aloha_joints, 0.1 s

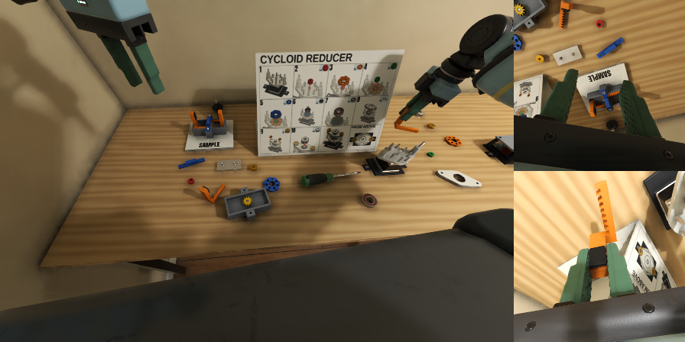R joints 111 61 -71 58 89 -94 -65, 573 -551 121, 8 15 -99, -88 47 0, 17. L joints 142 27 -88 83 109 -105 23, 530 137 306, -1 1 -100, 59 81 0, 46. Torso joints 376. Base. Camera 196 -12 466, 56 -9 -82, -16 -99 0
[2.479, 0.465, -1.532, 1.447, 1.910, -1.834, 0.400, 0.42, 1.935, 1.069, -1.235, 1.019, 1.556, -1.635, -1.142, 0.16, 0.376, 0.000, 0.000, 0.000]

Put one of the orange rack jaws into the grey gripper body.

[2.476, 0.466, -1.533, 1.448, 1.908, -1.831, 0.400, 0.42, 2.021, 1.073, -1.206, 1.067, 1.548, -1.756, -1.118, 0.00, 0.377, 0.000, 0.000, 0.000]
